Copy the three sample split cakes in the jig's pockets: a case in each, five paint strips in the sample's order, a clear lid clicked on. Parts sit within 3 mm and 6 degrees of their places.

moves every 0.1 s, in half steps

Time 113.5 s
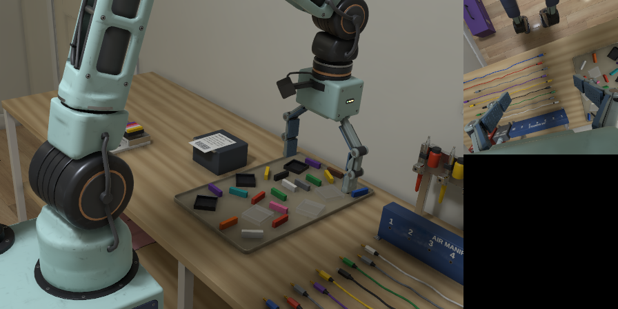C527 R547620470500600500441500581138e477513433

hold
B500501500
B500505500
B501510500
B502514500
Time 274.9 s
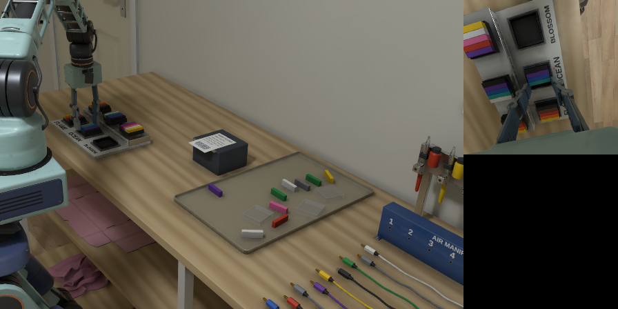C527 R400683653500600500424501435054e399563581

hold
hold
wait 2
R500488500
R502476498500500500503
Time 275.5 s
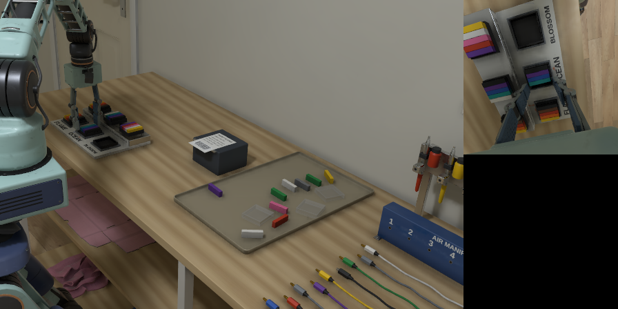C527 R400683653500600500424500435057e399562580

R504458496500502500500
R512446488498504500500
R532444470498506500500
R552452450500508500500
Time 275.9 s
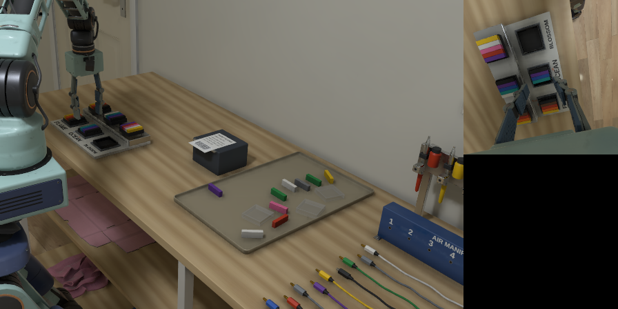C527 R402673651501600500423500436060e400554576

R566466436500508500500
R572482428498510500500
R574496426498510502500e530458464
R576500426498510500500
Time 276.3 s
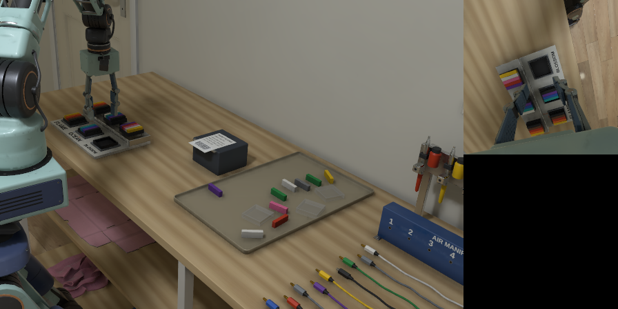C527 R418667634500600500418500442060e407541567

R574500426498510500500
R576498426498510500500
R576500426500512500500
R576500426500512500500
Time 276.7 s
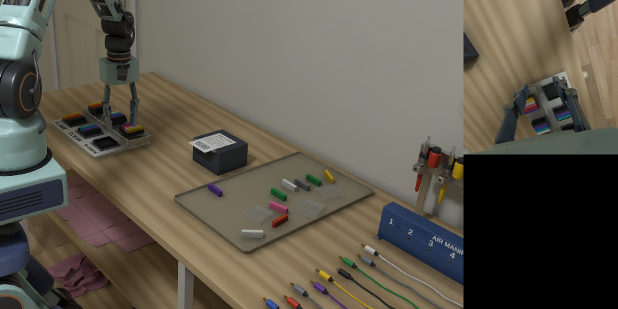C527 R435667617500600501414500449060e415534559

R576500426498512500500
R576500426498512498500
R574500426498512498500
R574500426498512500500
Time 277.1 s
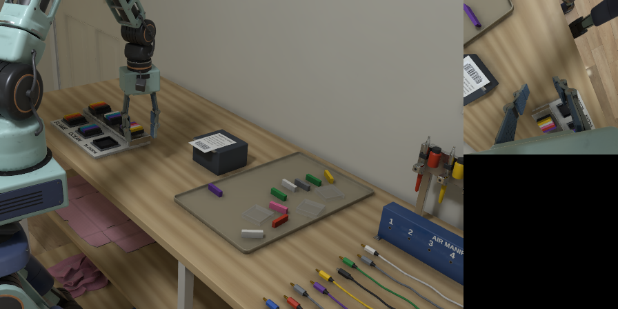C527 R451667601500600500410500457060e423530551

R576500426498512500500
R576500426500512500500e530490474
R576500424500514500500e530492474
R576500426498514498500e534496472
